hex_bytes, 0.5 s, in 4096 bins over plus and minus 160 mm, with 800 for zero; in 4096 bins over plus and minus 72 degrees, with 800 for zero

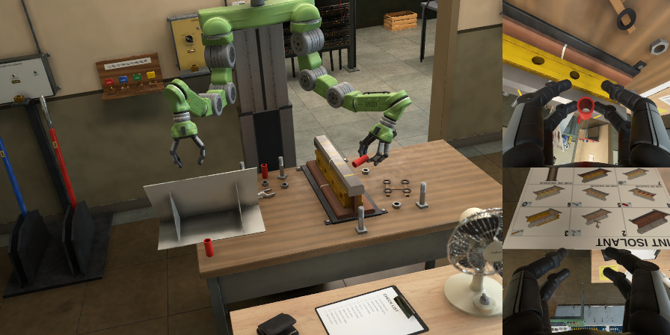R -315 775 1490, 5 95 -30, 99 0 16, 54, tips 18 -35 147, 18 35 147, -18 35 147, -18 -35 147. L 366 934 1665, -50 85 -15, 51 15 -84, 44, tips 19 30 146, 18 -30 146, -18 -19 145, -18 18 144. Base. Camera 1099, -6 48 87, 99 12 0

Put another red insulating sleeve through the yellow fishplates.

7FC80980080080080091F800800800800800800800800800800800800AF9832B3A858837A2AA75800800800800800800800800800800800800800800800
